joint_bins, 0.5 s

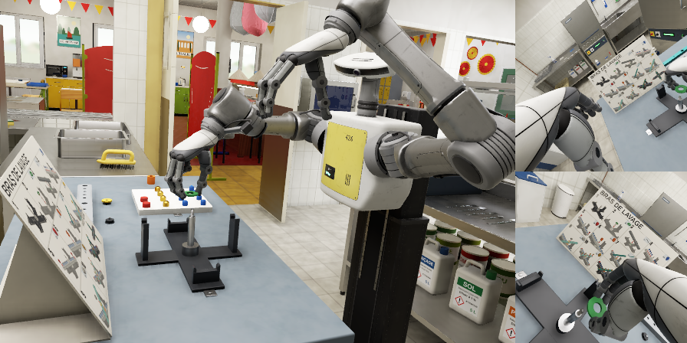R joints 90 16 -64 91 53 -90 75, 655 171 161, 0 0 -100, 97 24 0, 28, tips 15 26 134, 26 71 135, 7 70 135, -11 47 60. L joints 65 88 -14 111 91 -103 40, 538 440 385, 0 0 -100, -100 0 0, 104, tips 9 10 133, 25 -112 135, 7 -113 135, -11 -113 131. Torso joints 648. Base. Camera 880 1095 440, -38 -90 -23, -92 37 9

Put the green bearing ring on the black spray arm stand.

123 121 122 129 120 127 139 32 128 128 128 128 128 128 128 128 128 128 128 128 127 128 128 128 128 128 128 255 128 128 128 128 128 128 128 128 128 128 128 128 128 128 128 128
